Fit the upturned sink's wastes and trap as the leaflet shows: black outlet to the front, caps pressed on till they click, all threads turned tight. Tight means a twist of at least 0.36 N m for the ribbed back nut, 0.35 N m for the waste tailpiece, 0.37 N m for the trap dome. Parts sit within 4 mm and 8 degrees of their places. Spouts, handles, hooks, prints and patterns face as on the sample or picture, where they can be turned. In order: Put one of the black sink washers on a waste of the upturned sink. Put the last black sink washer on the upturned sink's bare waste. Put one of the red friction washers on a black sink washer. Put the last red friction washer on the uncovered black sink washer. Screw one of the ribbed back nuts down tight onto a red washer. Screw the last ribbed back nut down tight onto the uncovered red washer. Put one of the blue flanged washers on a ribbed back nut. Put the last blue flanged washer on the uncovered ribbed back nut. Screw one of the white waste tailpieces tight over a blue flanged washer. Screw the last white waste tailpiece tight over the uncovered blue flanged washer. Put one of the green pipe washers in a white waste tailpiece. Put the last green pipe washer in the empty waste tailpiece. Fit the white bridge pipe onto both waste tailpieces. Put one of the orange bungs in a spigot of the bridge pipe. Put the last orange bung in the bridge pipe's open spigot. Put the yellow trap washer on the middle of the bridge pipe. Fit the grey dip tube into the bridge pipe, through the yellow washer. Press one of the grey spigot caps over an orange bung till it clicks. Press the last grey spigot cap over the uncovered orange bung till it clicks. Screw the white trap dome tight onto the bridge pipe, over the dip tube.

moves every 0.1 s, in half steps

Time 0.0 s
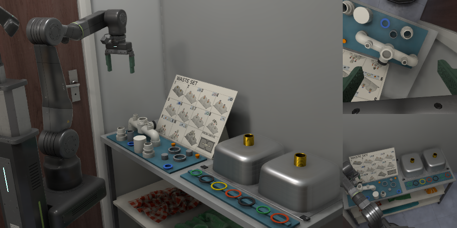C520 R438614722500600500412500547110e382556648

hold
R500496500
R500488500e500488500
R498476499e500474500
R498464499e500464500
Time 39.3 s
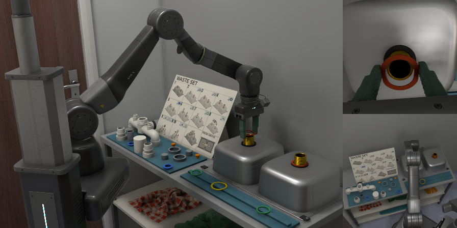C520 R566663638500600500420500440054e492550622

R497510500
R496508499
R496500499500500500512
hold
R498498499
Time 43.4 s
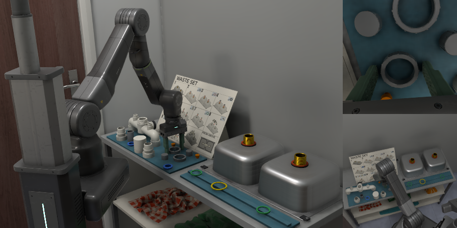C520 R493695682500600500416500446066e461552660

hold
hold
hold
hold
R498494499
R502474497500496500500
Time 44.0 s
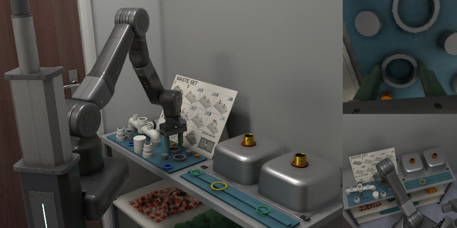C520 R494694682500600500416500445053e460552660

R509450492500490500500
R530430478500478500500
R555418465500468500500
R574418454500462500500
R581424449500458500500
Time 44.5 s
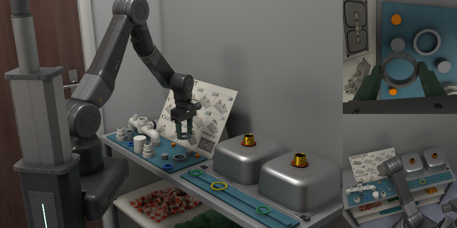C520 R508674674500600500434500425053e462541646

R586430445500456500500
R589434445498454499500
R593442443498454499500
R595448440500454500500
R596456438500454500500
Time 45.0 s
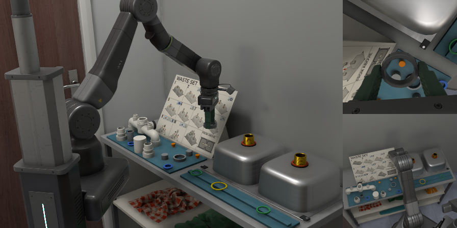C520 R534658658499600500473500404053e470536631

R598464437498456499500
R600476436498456499500
R600486436501458498500
R594502441501462498500
R581516449500466500500
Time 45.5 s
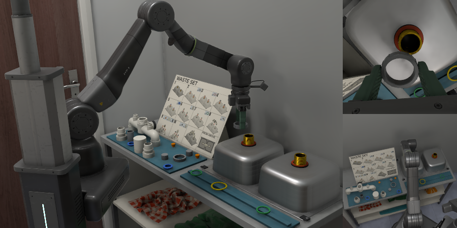C520 R561655641499600500512500401053e484543623

R550530468498476499500
R521534486500486497500
R502522497
hold
hold
hold
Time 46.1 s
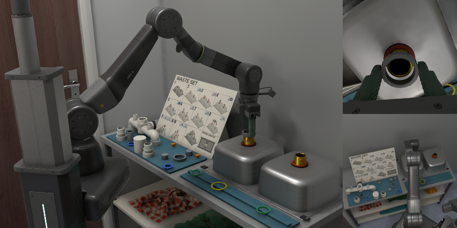C520 R566660638500600500521500402053e491549622

hold
R498500499
R498504499
R496508499
R496510499
R498510499
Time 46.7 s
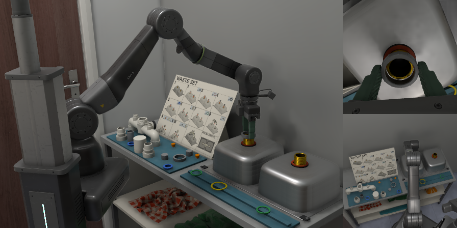C520 R566663638500600500521500402053e491550622

R498510499
R498508499
R497508500
R498510499
R498510499
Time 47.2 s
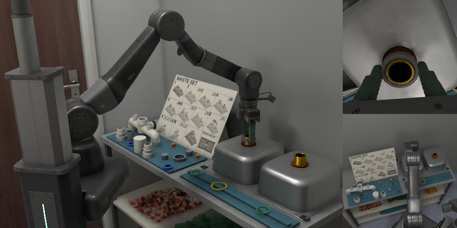C520 R566666638500600500521500402053e493552623

R498508499
R497508500
R497506500
hold
R498498499
R497498500
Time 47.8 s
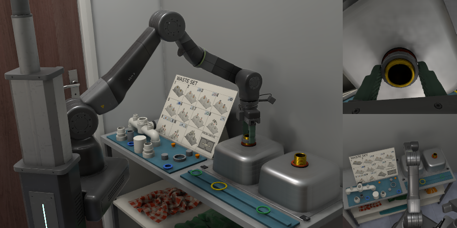C520 R566667638500600500521500402053e493552623

hold
hold
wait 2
R496500499500550500500
R496500499500600500500
R496500499500616500500
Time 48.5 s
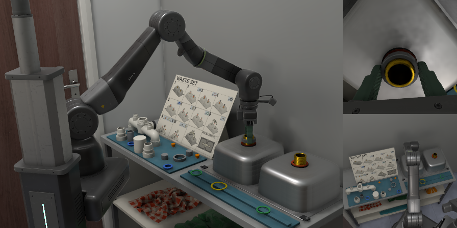C520 R566667638500600500484500401053e493552623

R494500501500616500500
R496500502500616500500
R496500502500618500500
R497500500500618500500
R497500500500618500500
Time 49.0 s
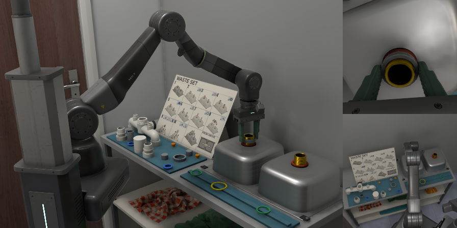C520 R566667638500600500404500471053e493552623

R497500500500618500500
R497500500500618500500
R497500500500618500500
R497500500500618500500
R497500500500618500500
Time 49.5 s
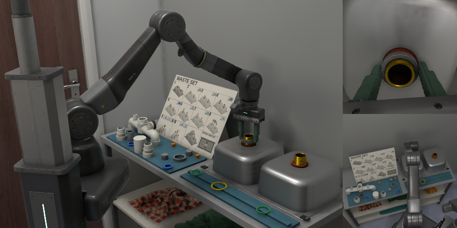C520 R566667638500600500432500573053e493553623

R497500500500618500500
R497500500500618500500
R497500500500618500500
R496500499500618500500
R496500499500618500500
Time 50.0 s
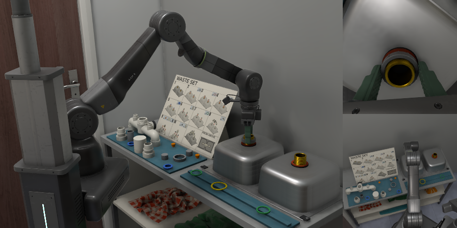C520 R566667638500600500537500593053e493553623

R496500499500616500500
R496500499500616500500
R496500499500618500500
R496500499500618500500
R496500499500618500500
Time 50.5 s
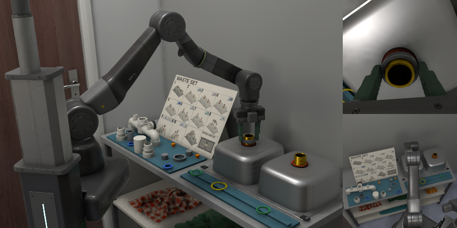C520 R566667638500600500600500508053e493553623

R496500499500618500500
R496500499500618500500
R496500499500610500510
R496500499500568500508
R496500499500524500500
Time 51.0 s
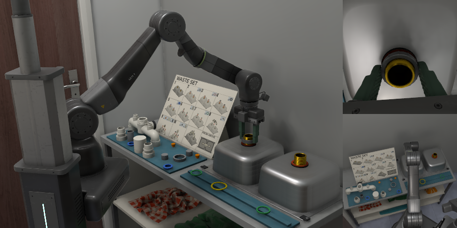C520 R566667638500600500564500423053e493552623

hold
hold
hold
R498498499500492500500
R498498499500450500500
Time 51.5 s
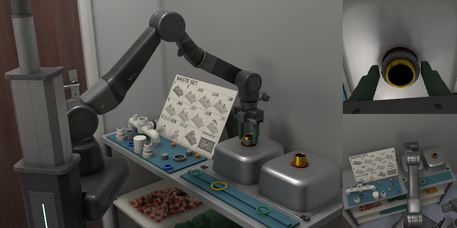C520 R566668638500600500564500423061e493553623

R500498500500406500500
R500498500500388500500
R497498500500384500500
R496498499500384500500
R498498499500384500500
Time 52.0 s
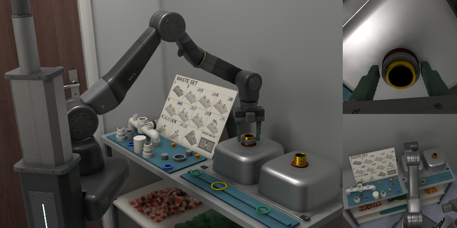C520 R566668638500600500599500515061e493553623

R498498499500384500500
R498498499500384500500
R498498499500384500500
R498498499500384500500
R498498499500384500500
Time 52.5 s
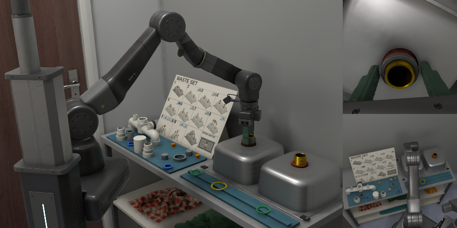C520 R566668638500600500530500595061e493553623

R497498498500384500500
R497498498500384500500
R498498499500384500500
R497498500500384500500
R497498500500382500500
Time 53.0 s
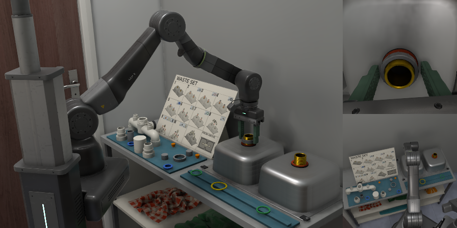C520 R566668638500600500427500569061e493553623

R498498499500382500500
R498498499500384500500
R498498499500384500500
R498498499500384500500
R498498499500384500500
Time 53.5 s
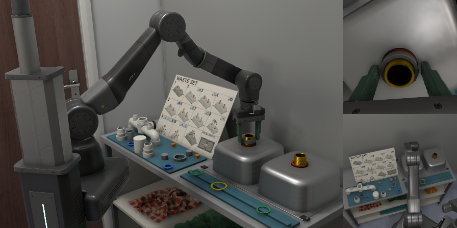C520 R566668638500600500407500464061e493553623

R498498499500384500500
R497498500501384498500
R497498500501384498500
R497498498500384500500
R498498499500392500479
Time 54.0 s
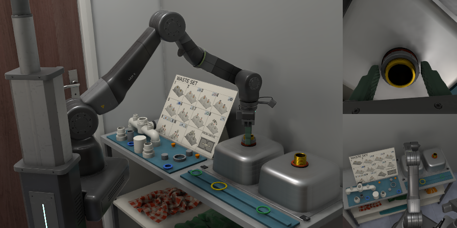C520 R566668638500600500491500400061e493553623

R498498499500434500500
R498498499500478500500
hold
hold
hold
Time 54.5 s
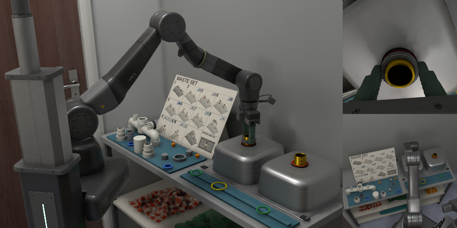C520 R566668638500600500521500402053e493553623

R497498500500550500500
R497498500500600500500
R497498500500614500500
R498498499500616500500
R498498499500616500500
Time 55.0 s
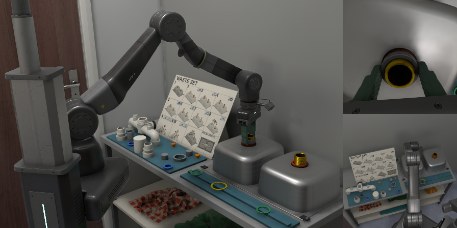C520 R566668638500600500434500425053e493553623

R498498499500616500500
R497498498500616500500
R496498499500616500500
R496498499500618500500
R496498499500618500500
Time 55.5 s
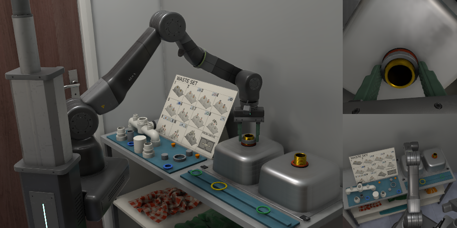C520 R566668638500600500404500527053e493553623

R496498499500616500500
R496498499500616500500
R496498499500616500500
R496498499500616500500
R496498499500616500500
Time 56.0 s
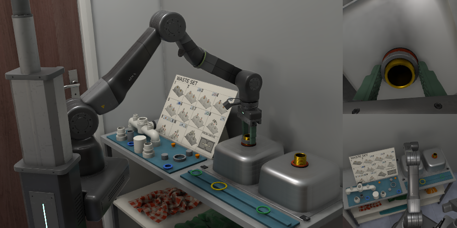C520 R566668638500600500482500598053e493553623

R496498499500616500500
R494498501500618500500
R494498501500618500500
R494498501500616500500
R494498501502616501500
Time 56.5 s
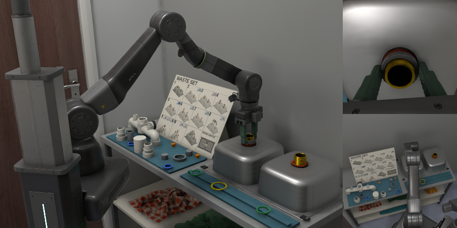C520 R566668638500600500581500559053e493553623

R494498501502616501500
R496498502500616500500
R496498502500616500500
R496498502502616501500
R496498502500616500500
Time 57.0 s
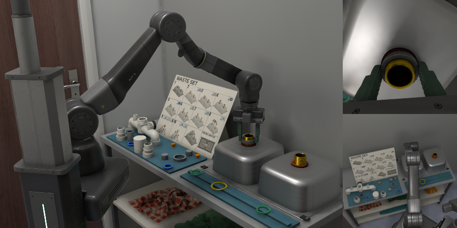C520 R566668638500600500589500453053e494553623

R497498500500608500510
R497498500501568498509
hold
hold
R497498500500492500500
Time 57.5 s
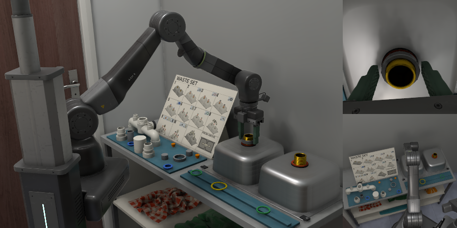C520 R566668638500600500563500422062e493553623

R498498499500450500500
R498498499500406500500
R498498499500388500500
R498498499500384500500
R498498499500384500500
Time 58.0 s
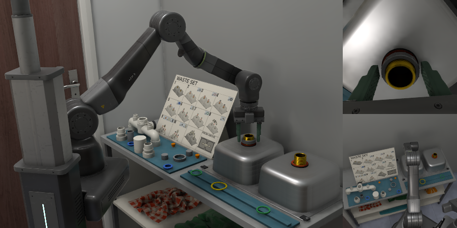C520 R566668638500600500600500504062e493553623

R497498500500384500500
R497498500500384500500
R497498498500384500500
R497498498500384500500
R498498499500384500500
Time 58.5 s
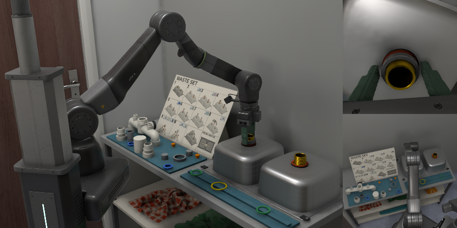C520 R566668638500600500541500591062e493553623

R498498499500384500500
R498498499500384500500
R498498499500382500500
R498498499500382500500
R498500499500384500500
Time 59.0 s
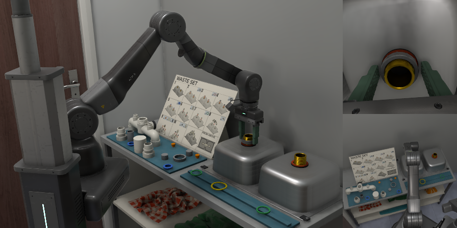C520 R566668638500600500435500576062e493553623

R497498500500384500500
R497498500500384500500
R498498499500384500500
R498498499500384500500
R497498498501384498500
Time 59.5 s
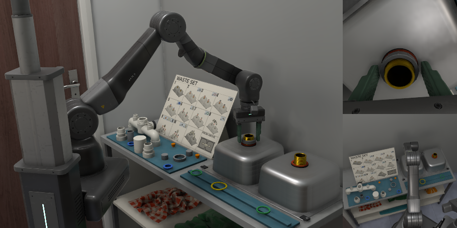C520 R566668638500600500403500475062e494553623

R497498498501384498500
R498498499500384500500
R500498500500384500500
R497498500500384500500
R497498498500384500500
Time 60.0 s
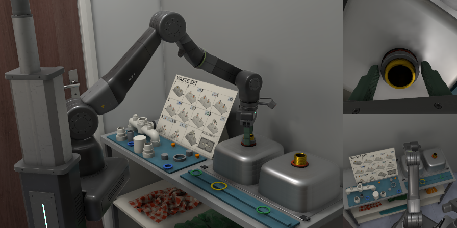C520 R566668638500600500480500402062e494553623

R498498499501392498478
R498498499501434498500
R498498499500478500500
hold
R497498500
hold
R497498500500500500500
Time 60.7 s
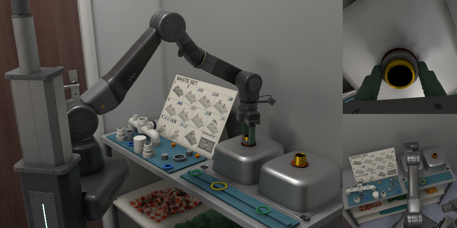C520 R566668638500600500521500402052e494553623

hold
hold
R497498500500550500500
R497498500500600500500
R498498499500614500500
R498498499500616500500
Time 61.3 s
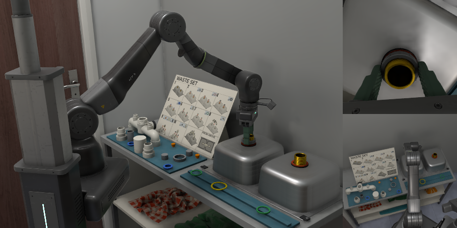C520 R566668638500600500453500412052e493553623

R498498499500616500500
R498498499500616500500
R497498498500616500500
R497498498500616500500
R497498498500618500500
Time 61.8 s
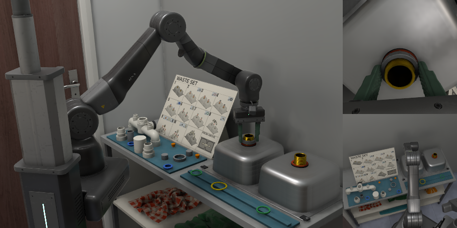C520 R566668638500600500400500504052e494553623

R496498499500618500500
R496498499500616500500
R496498499500616500500
R496498499500616500500
R494498498500616500500
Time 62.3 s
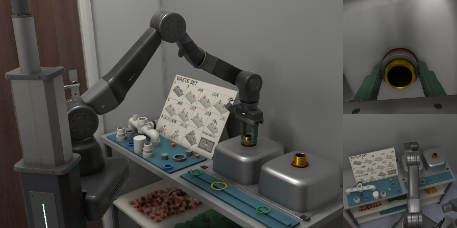C520 R566668638500600500460500592052e494553623

R494498498500616500500
R496498499500618500500
R494498501500618500500
R494498501500616500500
R494498501500616500500
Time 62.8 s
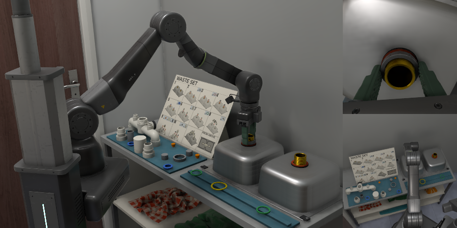C520 R566669638500600500565500576052e494553623

R494498501500616500500
R494498501500616500500
R496498502500616500500
R496498502502616501500
R496498502502616501500
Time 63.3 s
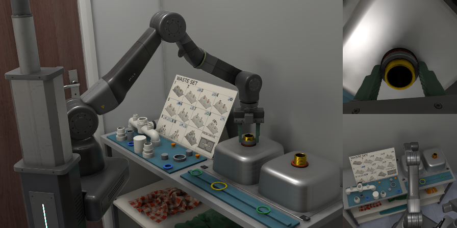C520 R566669638500600500597500474052e494553623

R496498502500618500500
R496498502500610500510
R496498502500566500509
R497498500500522500500
hold
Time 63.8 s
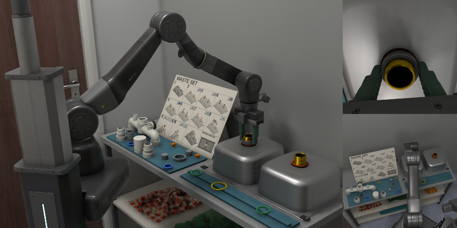C520 R566669638500600500562500422056e494553623

hold
hold
R498498499500492500500
R498498499500454500500
R497498500502414501500
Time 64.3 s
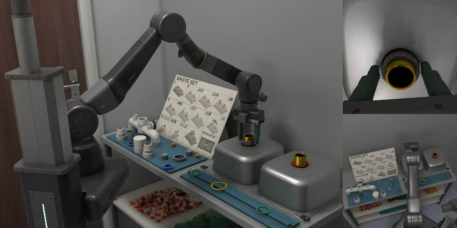C520 R566669638500600500580500439061e494553624

R497498500502396501500
R498498499501392498500
R498498499501392498500
R498498499500394500500
R498498499500394500500
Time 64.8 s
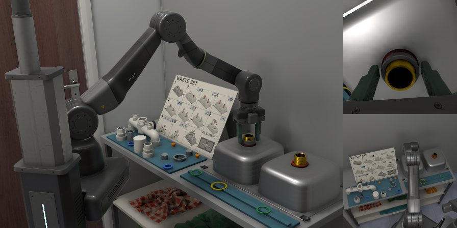C520 R566669638500600500593500537061e494553623

R498498499500392500500
R497498498500392500500
R497498498500394500500
R498498499500394500500
R497498500500392500500
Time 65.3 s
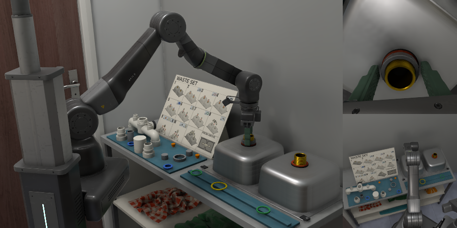C520 R566669638500600500516500599061e494553623

R497498500500392500500
R498498499500394500500
R498498499500394500500
R498498499500392500500
R498498499500392500500
